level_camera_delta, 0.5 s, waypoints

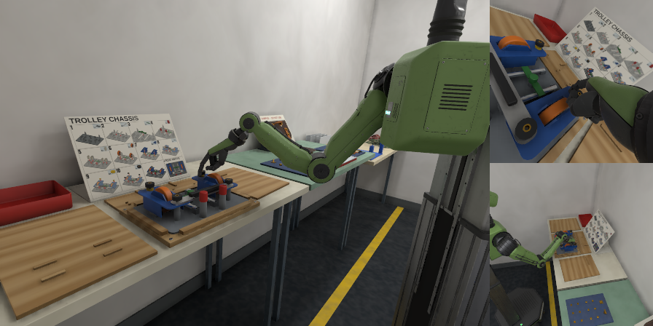R -82 295 920, 0 100 -1, -98 0 20, 0, tips 33 78 94, 34 107 122, 5 40 64, -10 37 59. Base. Camera 383, 2 26 97, 100 -6 0

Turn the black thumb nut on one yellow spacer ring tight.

R500500498500500501500t500500500i495503500m500499501r500500500 B500500499
